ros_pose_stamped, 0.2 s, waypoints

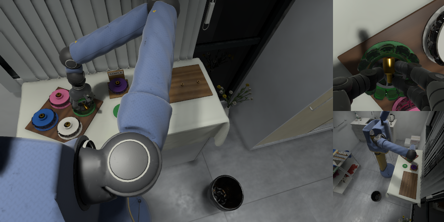R 601 40 959, 6 14 -99, -51 86 10, 14, tips 0 -19 177, 15 19 178, -15 17 178. Base. Camera -48 -267 1908, 50 -14 -86, -16 -99 7
pose: {position: {x: 0.6007, y: 0.0403, z: 0.9593}, orientation: {x: -0.261, y: 0.962, z: 0.062, w: 0.047}}
gripper: {position: 0.0143}
thumb: {thumb_x: 0.0000, thumb_y: -0.0186, thumb_z: 0.1767}
index: {index_x: 0.0152, index_y: 0.0191, index_z: 0.1785}
middle: {middle_x: -0.0152, middle_y: 0.0172, middle_z: 0.1782}
base: {forward: 0.0000, left: 0.0000, turn_left: 0.000}

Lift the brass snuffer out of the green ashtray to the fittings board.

pose: {position: {x: 0.6008, y: 0.0405, z: 0.9587}, orientation: {x: -0.261, y: 0.962, z: 0.063, w: 0.048}}
gripper: {position: 0.0000}
thumb: {thumb_x: 0.0000, thumb_y: -0.0166, thumb_z: 0.1767}
index: {index_x: 0.0152, index_y: 0.0171, index_z: 0.1785}
middle: {middle_x: -0.0152, middle_y: 0.0162, middle_z: 0.1782}
